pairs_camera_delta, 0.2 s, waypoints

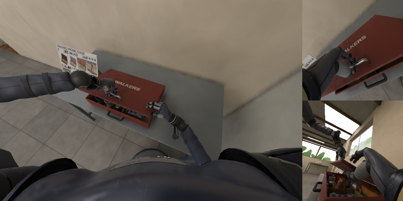R -11 53 603, -92 -13 37, -14 -78 -61, 37, tips 15 21 125, 24 73 126, 6 73 126, -10 40 63, -21 39 59. L -233 -39 613, -3 59 81, -38 74 -56, 5, tips 15 -35 124, 24 -55 126, 7 -55 125, -10 -43 56, -22 -42 51. Base. Head -3 58. Camera 730, 0 -53 -85

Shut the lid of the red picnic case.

R: position x=+2 y=+2 z=-1 rotation rx=+0.0 ry=-0.2 rz=-0.1 grip=+1 thumb thumb_x=+0 thumb_y=+0 thumb_z=+0 index index_x=+0 index_y=+0 index_z=+0 middle middle_x=+0 middle_y=+0 middle_z=+0 ring ring_x=+0 ring_y=+0 ring_z=+2 little little_x=+0 little_y=+0 little_z=+0 | L: position x=+0 y=+0 z=-1 rotation rx=+0.0 ry=+0.1 rz=+0.0 grip=-5 thumb thumb_x=+3 thumb_y=-21 thumb_z=-8 index index_x=-3 index_y=+12 index_z=-6 middle middle_x=-1 middle_y=+10 middle_z=-6 ring ring_x=+0 ring_y=+0 ring_z=+0 little little_x=+1 little_y=+1 little_z=+1 | head pan=+0.0 tilt=-0.1
